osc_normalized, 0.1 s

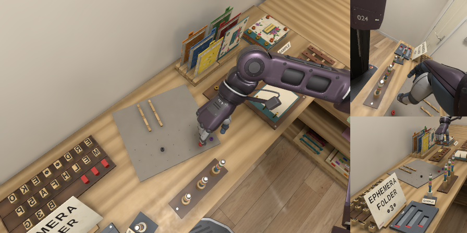R 412 -105 214, -20 -4 -98, -19 98 0, 29, tips 13 10 104, 13 68 105, 5 36 62, -8 34 56, -18 32 50. Camera 269 70 737, 39 -18 -90, -37 -93 3

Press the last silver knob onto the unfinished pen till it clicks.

[0.036, 0.007, 0.044, 0.000, 0.000, 0.000, 0.27, 0.000, 0.000, 0.000, 0.000, 0.000, 0.000, 0.000, 0.000, 0.000, 0.000, 0.000, 0.000, 0.000, 0.000, 0.000]
